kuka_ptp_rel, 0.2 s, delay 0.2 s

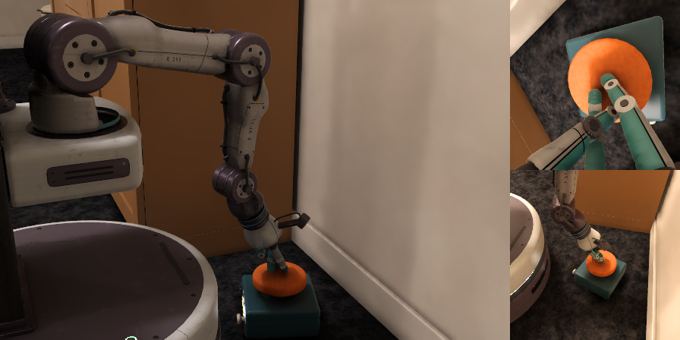R joints -14 91 99 -40 167, 446 99 141, 48 12 -87, -77 -42 -48, 22, tips 0 28 109, 12 7 131, -10 6 130. Torso joints 152. Camera -56 -902 759, 38 86 -35, 91 -40 1

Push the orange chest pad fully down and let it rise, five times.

PTP_REL {A1 -0.07, A2 0.54, A3 -0.60, A4 0.07, A5 0.06}
GRIP(25.3)
